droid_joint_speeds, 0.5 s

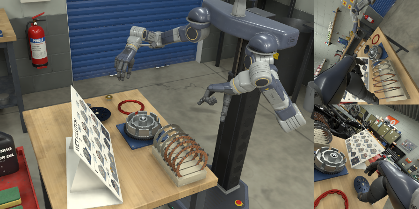R joints 70 66 -72 110 73 -59 -2, 512 -205 186, 26 17 -95, 79 52 31, 60, tips 15 10 125, 24 84 125, 6 84 126, -10 40 66, -22 39 59. L joints 70 71 -42 93 104 -103 -67, 440 321 272, 37 -4 -93, -10 99 -8, 71, tips 15 12 123, 15 -105 124, 6 -43 78, -10 -40 69, -21 -39 63. Torso joints 630. Base. Camera 1232 1084 950, -49 -69 -53, -83 55 5

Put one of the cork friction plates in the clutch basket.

[0.00, 0.00, 0.00, 0.00, 0.00, 0.00, 0.00, 0.38, 0.000, 0.000, 0.000, 0.000, 0.000, 0.000, 0.000, 0.000, 0.000, 0.000, 0.000, 0.000, 0.000, 0.000, 0.000, 0.04, 0.02, -0.16, -0.12, 0.03, 0.06, -0.25, 0.41, 0.000, -0.026, 0.002, 0.000, 0.028, 0.002, 0.001, -0.002, -0.003, 0.000, -0.002, -0.007, -0.001, -0.001, -0.006, 0.002, 0.000, 0.000, 0.000]
